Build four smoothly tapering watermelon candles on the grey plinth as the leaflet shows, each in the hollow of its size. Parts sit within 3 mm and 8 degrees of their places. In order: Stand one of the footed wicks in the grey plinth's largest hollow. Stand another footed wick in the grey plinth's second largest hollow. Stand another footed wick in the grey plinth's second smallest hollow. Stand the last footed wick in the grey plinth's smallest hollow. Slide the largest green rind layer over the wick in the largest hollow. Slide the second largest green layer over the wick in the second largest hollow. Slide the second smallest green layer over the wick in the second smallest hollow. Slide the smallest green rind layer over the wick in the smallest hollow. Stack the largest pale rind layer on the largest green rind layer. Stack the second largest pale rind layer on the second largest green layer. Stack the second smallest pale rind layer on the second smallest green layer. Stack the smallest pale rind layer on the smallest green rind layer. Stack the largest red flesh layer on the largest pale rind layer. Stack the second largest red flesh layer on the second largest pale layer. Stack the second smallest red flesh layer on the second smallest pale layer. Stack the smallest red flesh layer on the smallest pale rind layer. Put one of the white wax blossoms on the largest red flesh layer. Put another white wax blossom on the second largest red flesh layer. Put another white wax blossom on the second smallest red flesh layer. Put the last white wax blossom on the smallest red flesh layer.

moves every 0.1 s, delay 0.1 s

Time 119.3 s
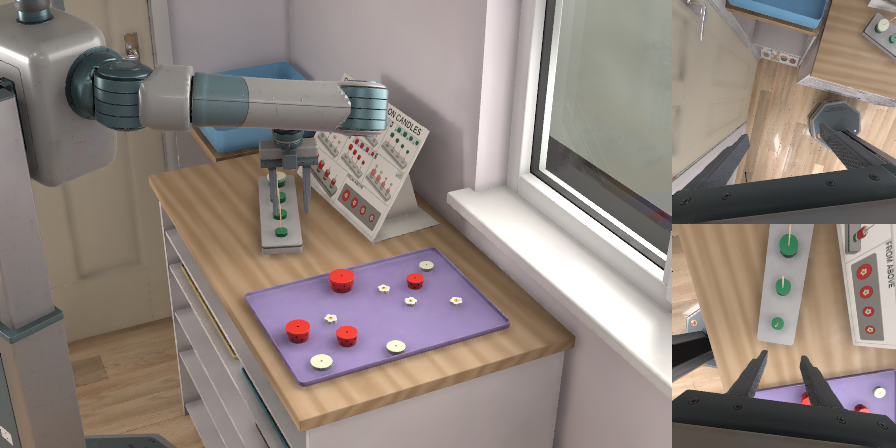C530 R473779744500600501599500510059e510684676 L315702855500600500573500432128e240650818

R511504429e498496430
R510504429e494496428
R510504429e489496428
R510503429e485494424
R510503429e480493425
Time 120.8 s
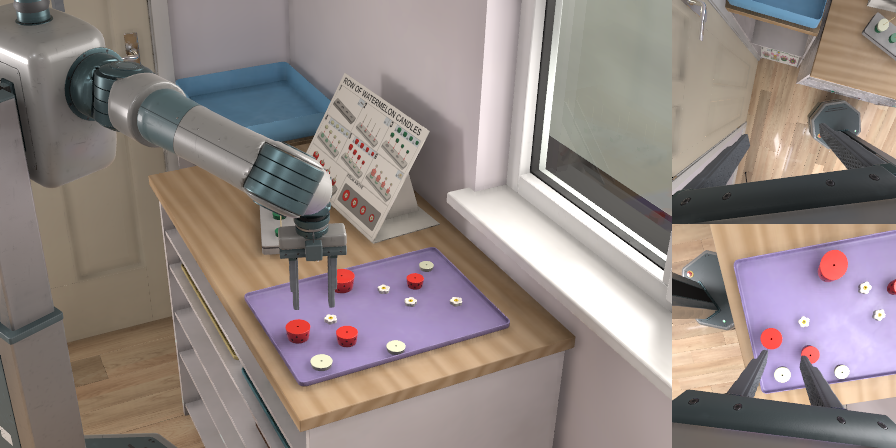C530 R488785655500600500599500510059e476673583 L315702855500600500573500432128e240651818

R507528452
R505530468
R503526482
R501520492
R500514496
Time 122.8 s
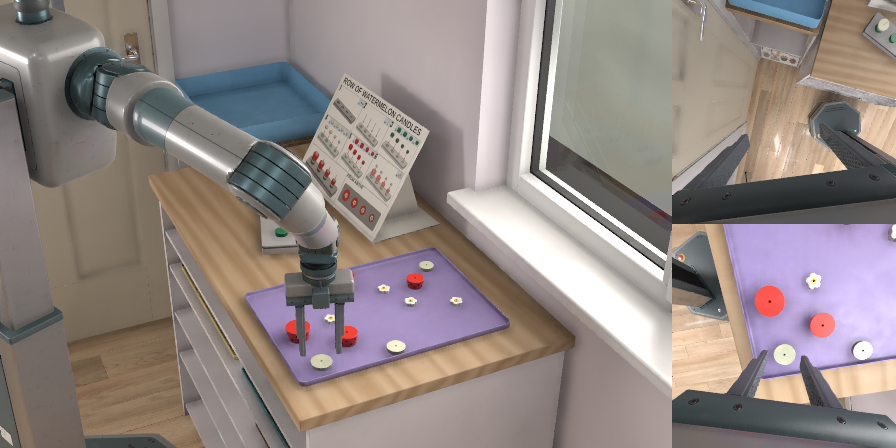C530 R490799641500600500599500510059e475672582 L315702855500600500573500432128e240651818

R500518500
R501519500
R500516499
R499511499
R499505499
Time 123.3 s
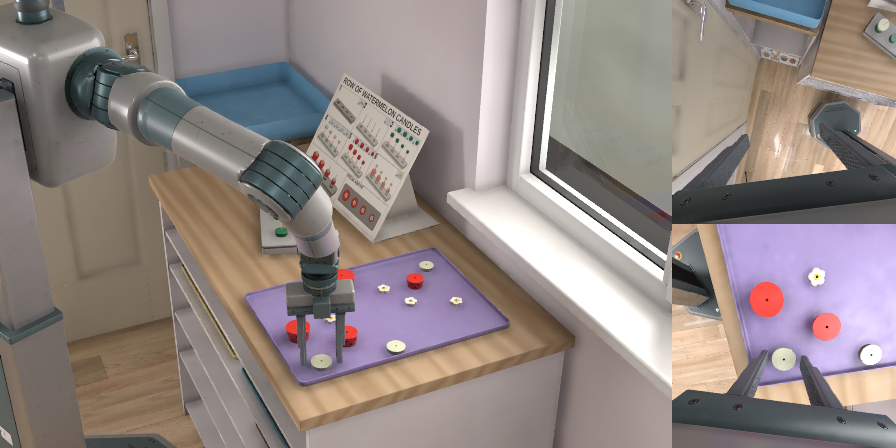C530 R491806642500600500599500510059e480675587 L315702855500600500573500432128e240651818

hold
hold
R499500499501500500478
hold
hold
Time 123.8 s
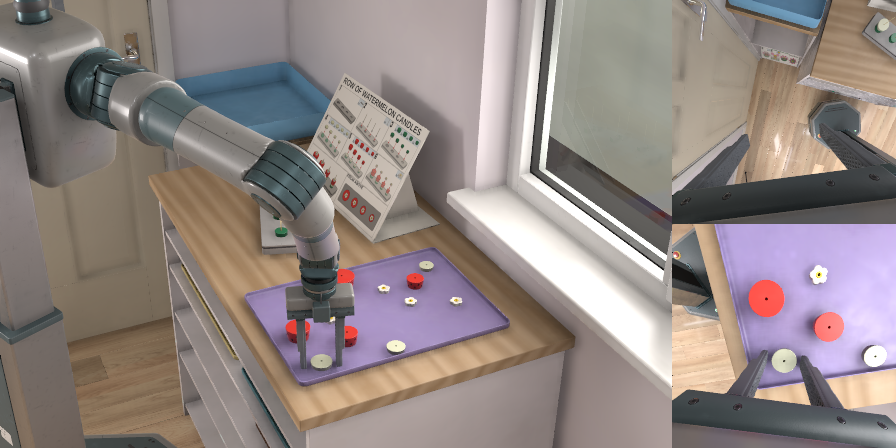C530 R491807642500600501599500510043e480675587 L315702855500600500573500432128e240651818

hold
R500498500
R499490501500500500494
R499481505
R496475521
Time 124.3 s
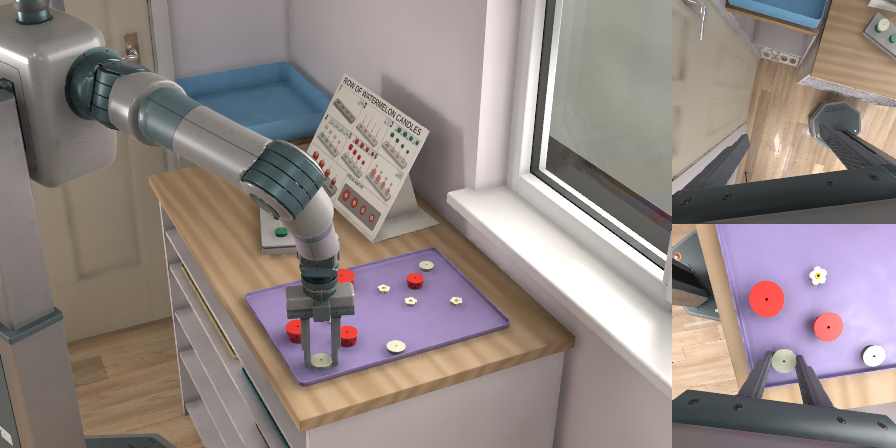C530 R491805642500600501599500510043e479674586 L315702855500600500573500432128e240651818

R493474540
R490478557
R488481566
R487484570
R487485571
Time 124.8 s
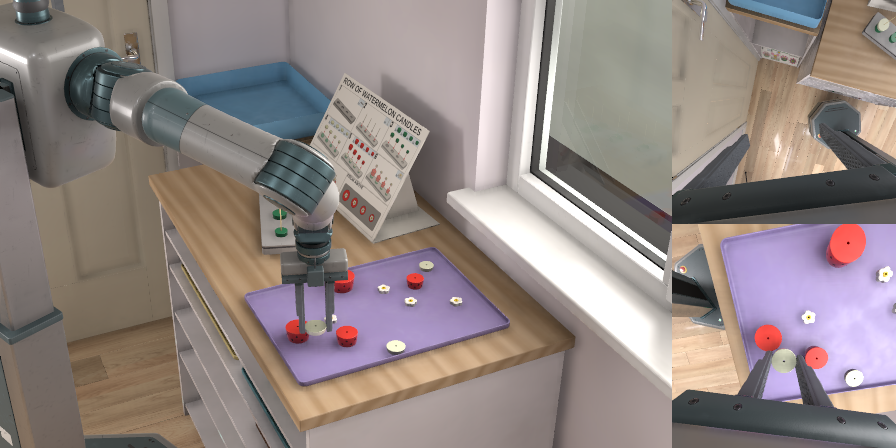C530 R487796664500600501599500510043e487677595 L315702855500600500573500432128e241651818

R487485571500500500500
R487485570
R487485570
R487485570
R487485571
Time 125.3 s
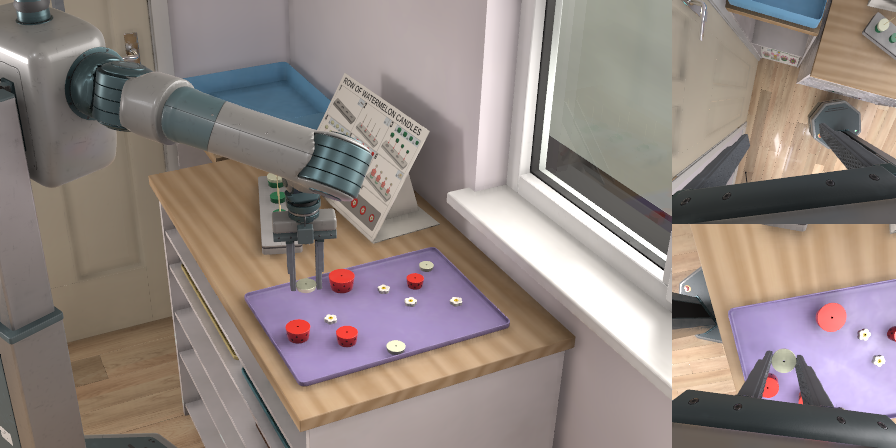C530 R482790690500600500599500510043e499683614 L315702855500600500573500432128e240651818

R487485571e525509574
R487485571e522504576
R487485571
R487485570
R487485570
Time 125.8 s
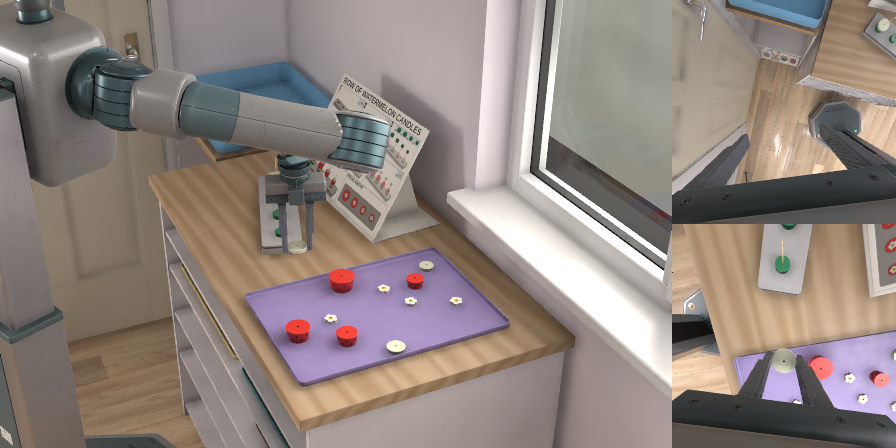C530 R476784723500600500599500510043e510686651 L315702855500600500573500432128e240651818

R488484570
R488485570e500498573
R487485570
R487485570
R487484570
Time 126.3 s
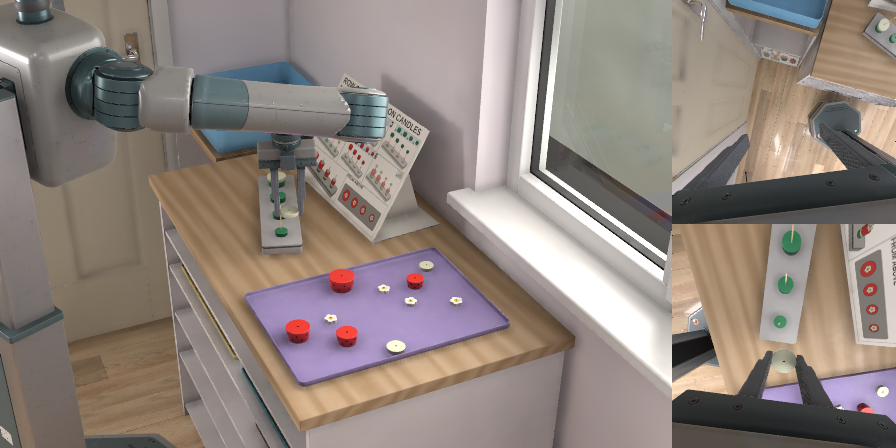C530 R471779749500600500599500510043e510686675 L315702855500600500573500432128e240651818

R488485570
R488485570
R488485570e479494564
R488486568
R489490565
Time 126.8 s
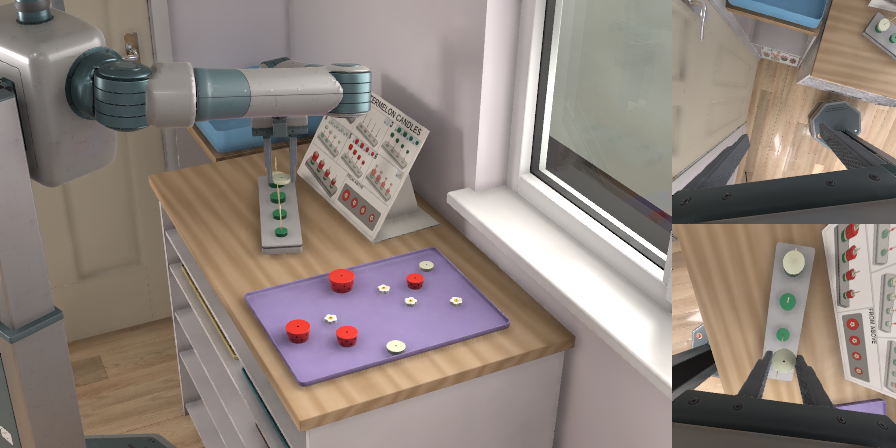C530 R465772782500600500599500510043e502684708 L315702855500600500573500432128e240651818

R490499553
R493507539
R496512523
R498512511
R500510503
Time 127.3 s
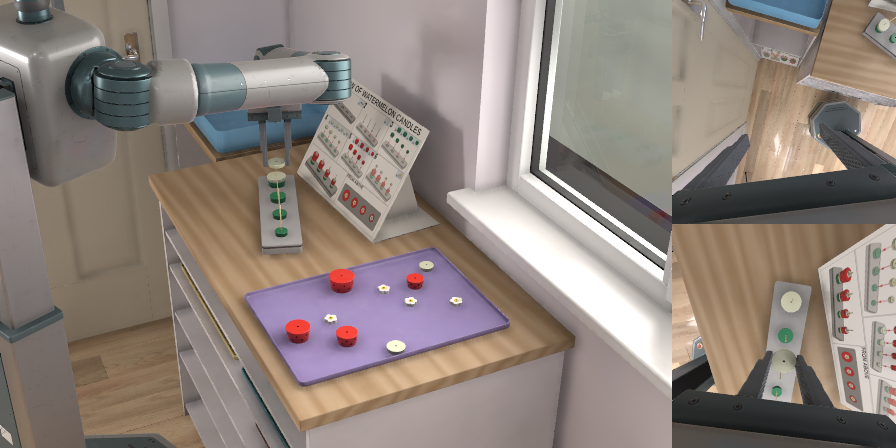C530 R461774798500600500599500510043e494686721 L315702855500600500573500432128e240651818

R500506500
R500503499
R499501499
hold
hold
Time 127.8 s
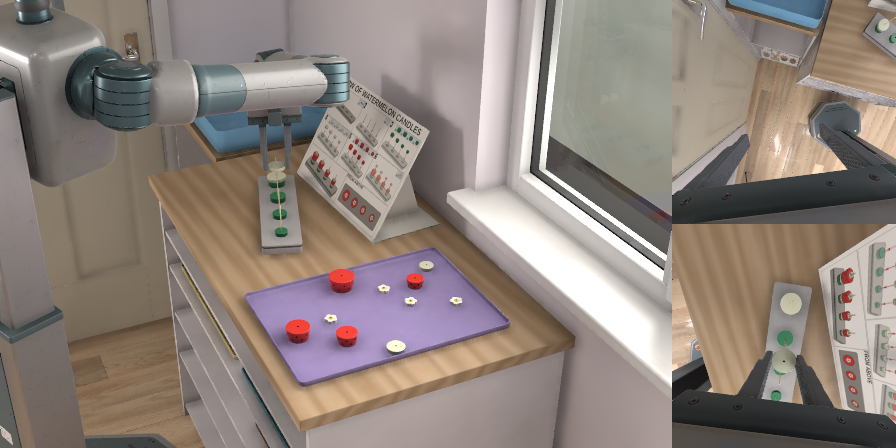C530 R461777799500600500599500510043e493688722 L315702855500600500573500432128e240651818

hold
hold
hold
R501499498
R501499497
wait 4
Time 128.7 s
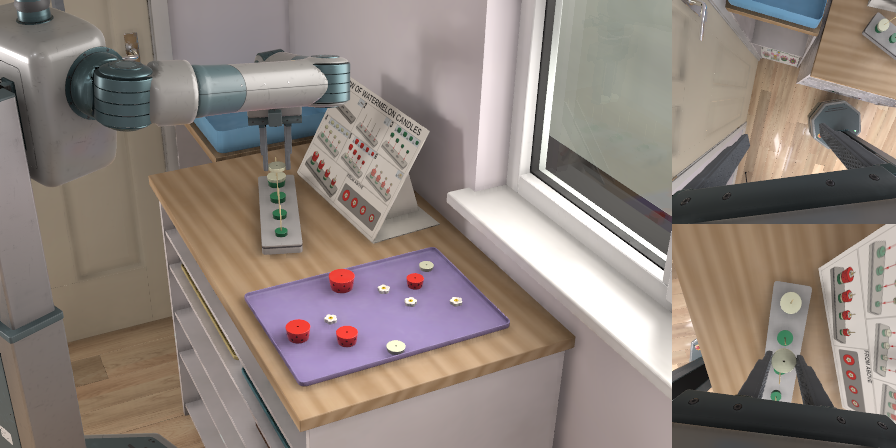C530 R462777798500600500599500510043e493688721 L315702855500600500573500432128e240651818

R499501506
R499505512
R498510515
R499516513
R499521508
R500526503
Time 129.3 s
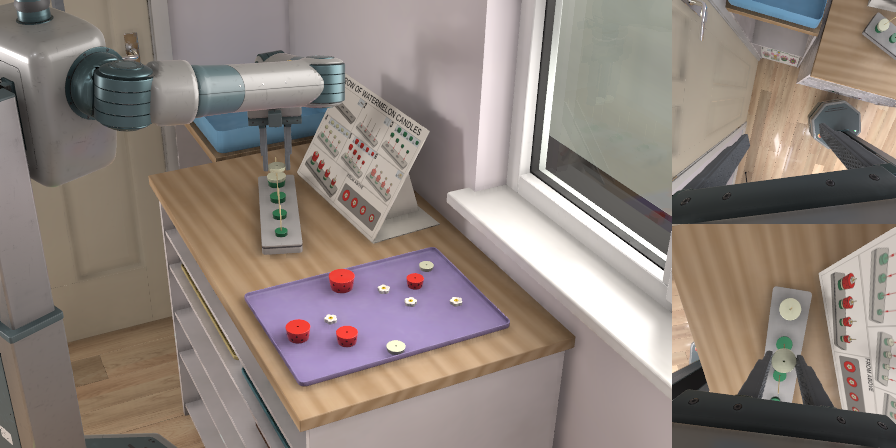C530 R461780803500600500599500510043e490690725 L315702855500600500573500432128e240651818

R500530500
R500534498
R500532499
R500529498
R500520499
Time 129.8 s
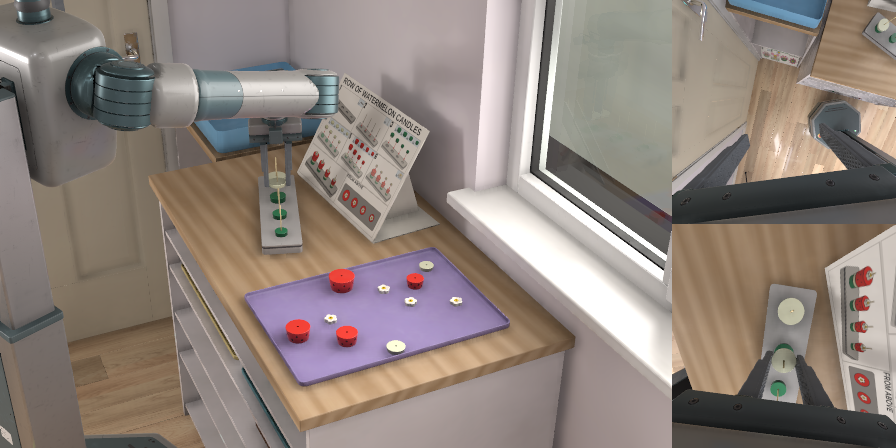C530 R461792804500600500599500510043e487698727 L315702855500600500573500432128e240651818

R500513498
R500506499
hold
hold
hold
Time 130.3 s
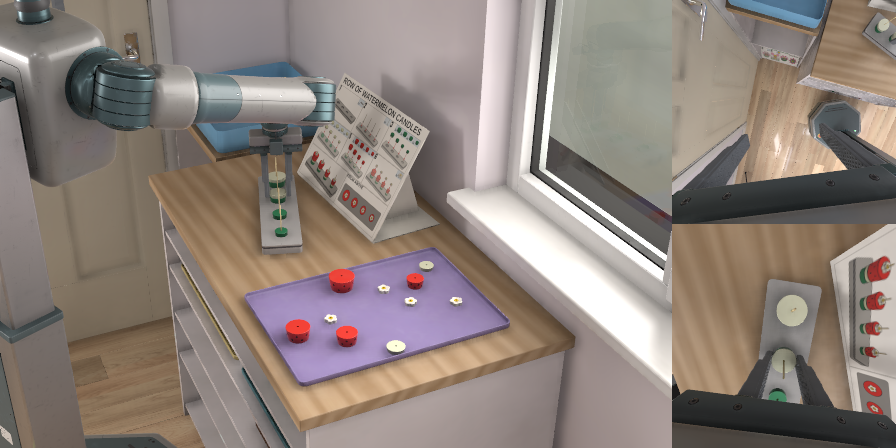C530 R461798804500600500599500510043e486701727 L315702855500600500573500432128e240651818

R500499499500500500513
hold
hold
hold
R500497498
R500490498
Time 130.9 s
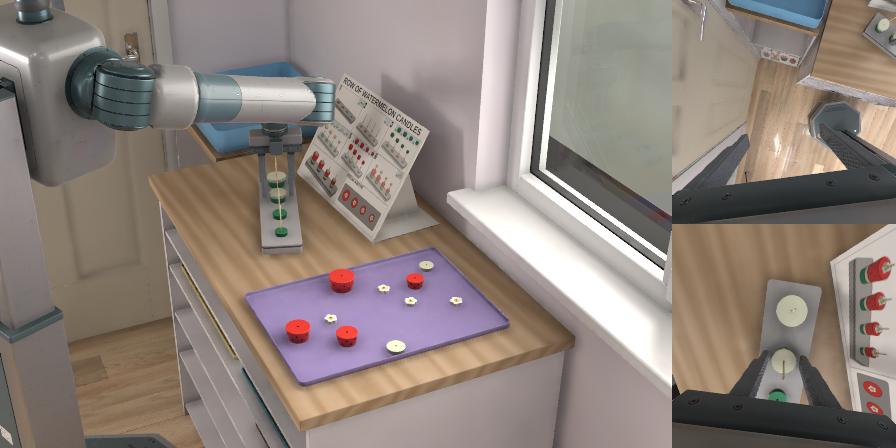C530 R461798804500600500599500510056e486701727 L315702855500600500573500432128e240651818

R500480498
R502464495
R504451489
R509447476500499500500
R514452463e527468469
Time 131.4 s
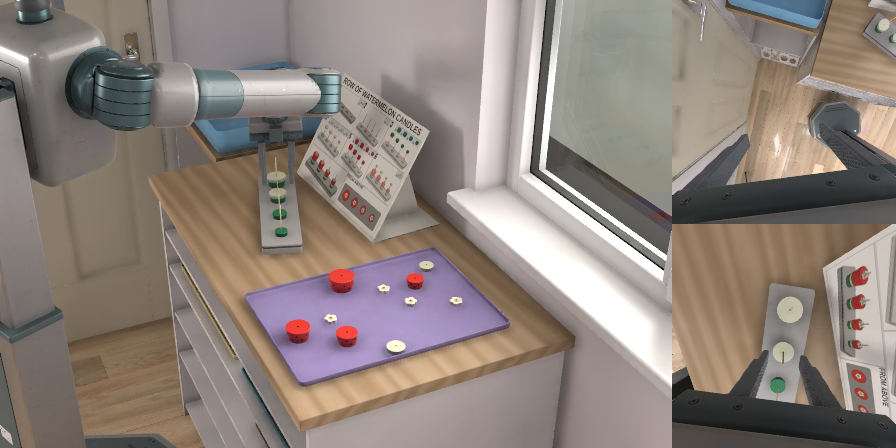C530 R462786802500600501599500510056e489696725 L315702855500600500573500432128e240651818

R521469449500498500500e530476457
R525485441499497501500
R527500435499496501500
R528506434499496501497
R527509434499496500500
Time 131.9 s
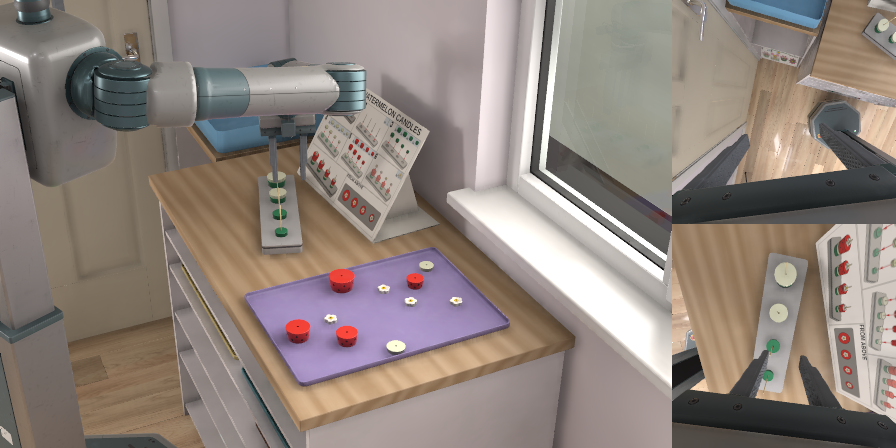C530 R471777781500600501599500514055e501687707 L315702855500600500573500432128e240651818

R527509434500496500500
R526509434
R527510434500497500500e511498438
R527510434499497500500e508496438
R528509435499496500500e505495438
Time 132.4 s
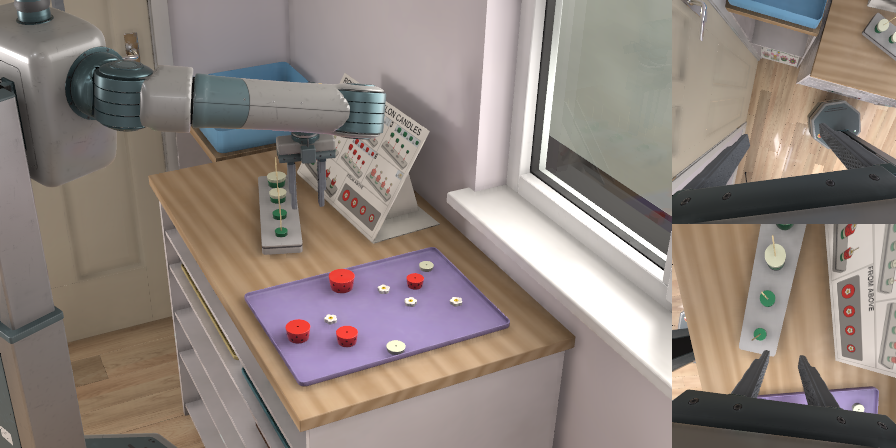C530 R483781755500600501598500519053e509687680 L315702855500600500573500432128e240651818

R527509434499496500500e502495437
R527509434500496500500
R527509435500496500500
R527509434
R527509435500497500500
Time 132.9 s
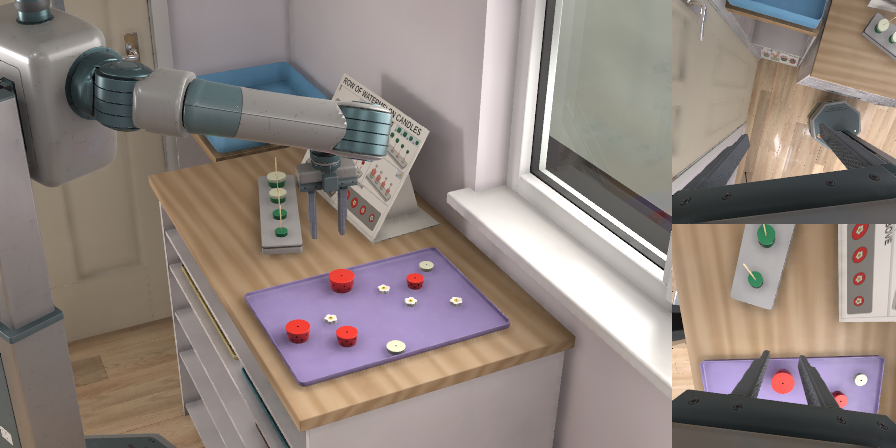C530 R496785726500600501597500525053e510685648 L315702855500600500573500432128e240651818

R527510435499497500500
R527510435500496500500e485492446
R527509435500496500500
R527509435500496500500
R527509435500496500500
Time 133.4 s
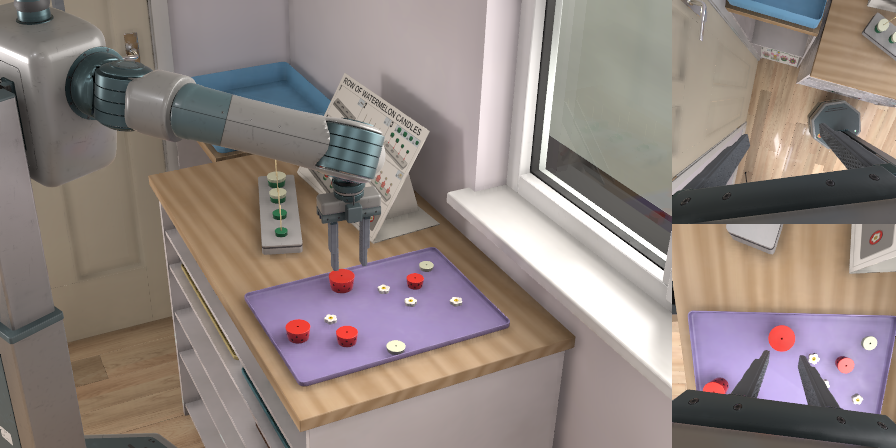C530 R507789702500600501596500530053e505682628 L315702855500600500573500432128e240651818

R527509434
R527509435500497500500
R526509435500497500500
R527509436
R526509437
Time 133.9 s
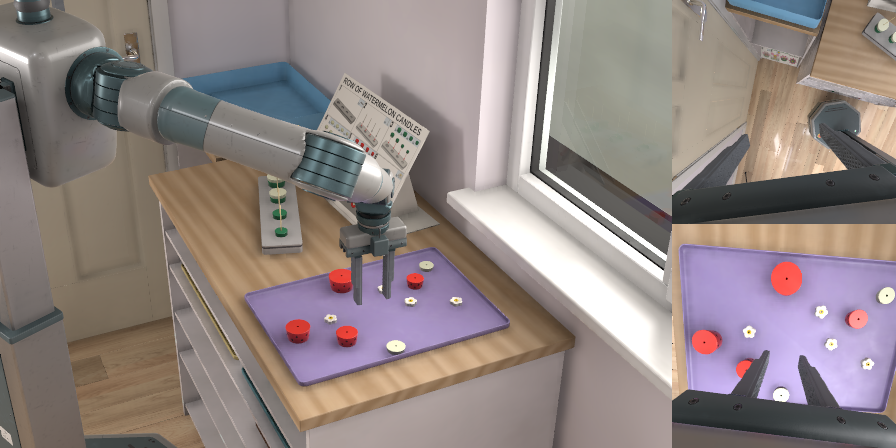C530 R519794673499600501594500535053e495679606 L315702855500600500573500432128e240651818

R524509441499499499500
R519509452
R514510464
R509510478
R505510487
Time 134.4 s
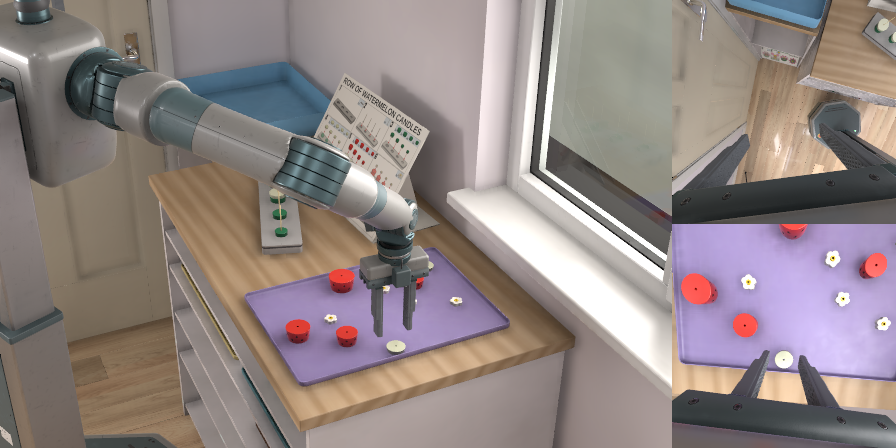C530 R528798654500600501594500535053e490678599 L315702855500600500573500432128e240651818

R502507494
R501505497
hold
hold
hold
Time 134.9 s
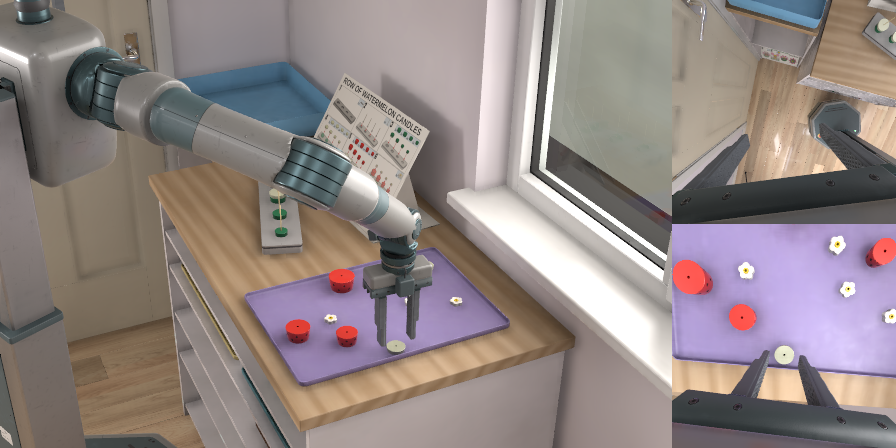C530 R529800653500600500594500535053e490678600 L315702855500600500573500432128e240651818

hold
hold
R499499500
R498500501
hold
hold
R499499500
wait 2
R500505500
R500510499
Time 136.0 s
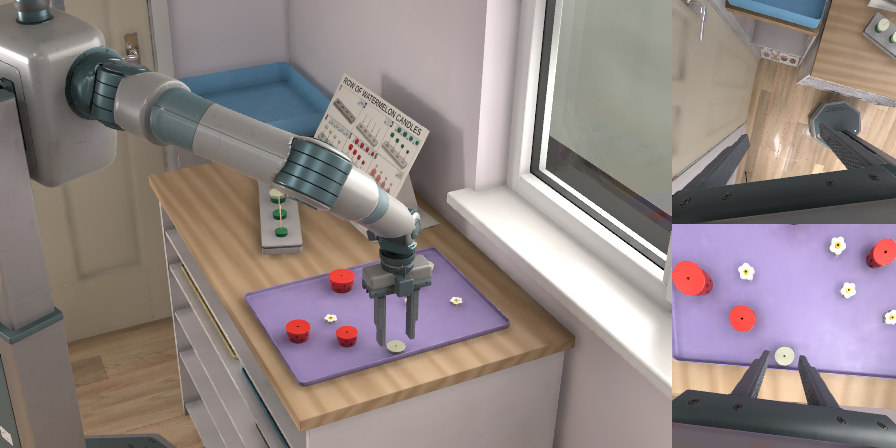C530 R528801653500600500594500535053e491678600 L315702855500600500573500432128e240651818

R500515499
R500514499
R500511500
R500507499
R499504500
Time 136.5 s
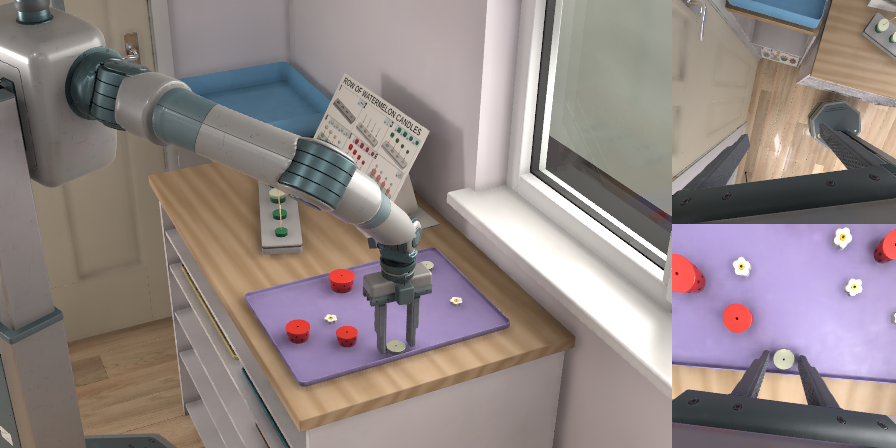C530 R529806653500600500594500535053e492680602 L315702855500600500573500432128e240651818

hold
hold
R499499499500500500479
hold
hold
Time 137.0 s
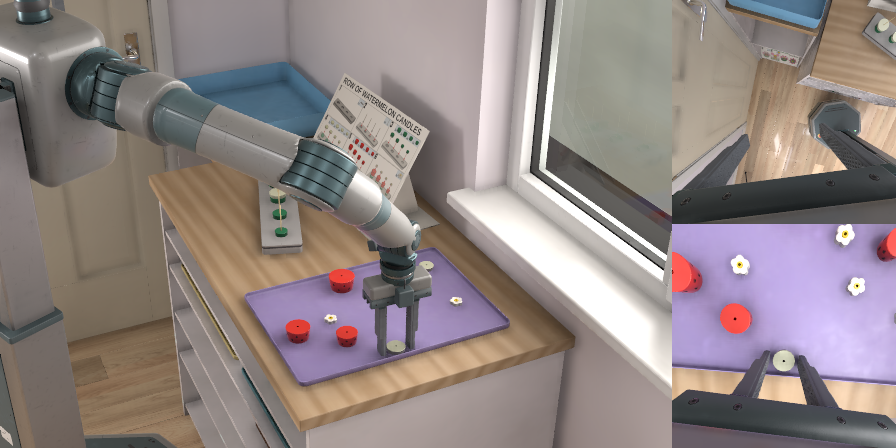C530 R528807653500600500594500535038e493681603 L315702855500600500573500432128e240651818

hold
R500498500
R499490500
R497482504
R490476517
R483475533500501500500
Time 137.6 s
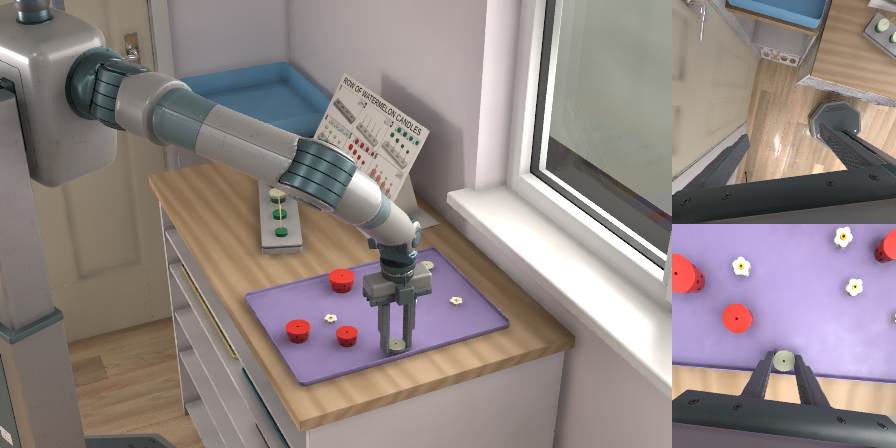C530 R528805653500600500594500535038e492680602 L315702855500600500573500432128e240651818

R475478548500502500500
R471481556500503500500e515501521
R469484560500503501500
R469485561500504501500
R468486561500504501500
